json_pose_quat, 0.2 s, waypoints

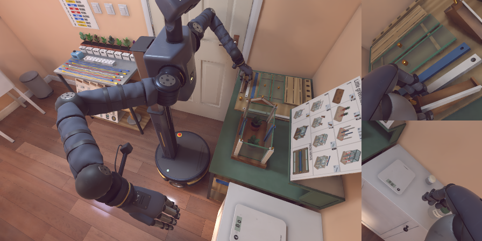R 161 -620 358, 0 0 -100, 100 0 0, 96, tips 15 -12 123, 21 106 124, 4 106 125, -13 107 122, -28 104 102. L 423 388 53, 0 0 -100, -99 11 0, 15, tips 15 -31 124, 24 -61 125, 6 -61 125, -10 -40 65, -21 -40 59. Base. Camera 299 -697 913, -22 57 -79, 96 27 -8
{"right": {"position": [0.161, -0.620, 0.358], "rotation": [0.001, -0.706, -0.708, 0.001], "gripper": 0.096, "thumb": [0.015, -0.012, 0.123], "index": [0.021, 0.106, 0.124], "middle": [0.004, 0.106, 0.125], "ring": [-0.013, 0.107, 0.122], "little": [-0.028, 0.104, 0.102]}, "left": {"position": [0.423, 0.388, 0.053], "rotation": [0.001, 0.668, -0.744, -0.002], "gripper": 0.015, "thumb": [0.015, -0.031, 0.124], "index": [0.024, -0.061, 0.125], "middle": [0.006, -0.061, 0.125], "ring": [-0.010, -0.040, 0.065], "little": [-0.021, -0.040, 0.059]}, "base": [0.000, 0.000, 0.000]}

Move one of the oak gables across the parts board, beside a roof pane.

{"left": {"position": [0.423, 0.388, 0.056], "gripper": 0.000, "thumb": [0.016, -0.045, 0.120], "index": [0.023, -0.053, 0.123], "middle": [0.005, -0.053, 0.122], "ring": [-0.010, -0.040, 0.062], "little": [-0.021, -0.040, 0.056]}}
